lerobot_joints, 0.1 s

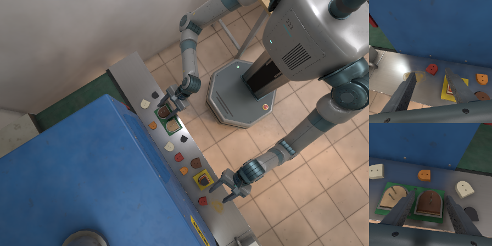R joints 29 25 -53 113 5 -85 56, 634 -118 57, 66 1 -75, 2 -100 0, 72. L joints 16 20 -3 123 3 -98 27, 632 380 162, 64 24 -73, 35 -94 0, 68. Torso joints 726. Base. Camera 640 79 1143, -6 -8 -100, -84 54 1
{"right_j1.pos": 29.3, "right_j2.pos": 25.1, "right_j3.pos": -52.8, "right_j4.pos": 113.0, "right_j5.pos": 5.2, "right_j6.pos": -85.2, "right_j7.pos": 55.6, "right_grip.pos": 56, "left_j1.pos": 16.3, "left_j2.pos": 20.5, "left_j3.pos": -3.3, "left_j4.pos": 122.7, "left_j5.pos": 3.4, "left_j6.pos": -98.1, "left_j7.pos": 27.2, "left_grip.pos": 53, "t1.pos": 726.2, "forward.pos": 0.0, "left.pos": 0.0, "turn_left.pos": 0.0}

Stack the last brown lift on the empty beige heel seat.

{"right_j1.pos": 32.5, "right_j2.pos": 25.5, "right_j3.pos": -52.5, "right_j4.pos": 118.4, "right_j5.pos": 10.8, "right_j6.pos": -88.2, "right_j7.pos": 51.4, "right_grip.pos": 56, "left_j1.pos": 16.3, "left_j2.pos": 20.5, "left_j3.pos": -3.3, "left_j4.pos": 122.8, "left_j5.pos": 3.4, "left_j6.pos": -98.2, "left_j7.pos": 27.2, "left_grip.pos": 53, "t1.pos": 726.2, "forward.pos": 0.0, "left.pos": 0.1, "turn_left.pos": 0.0}
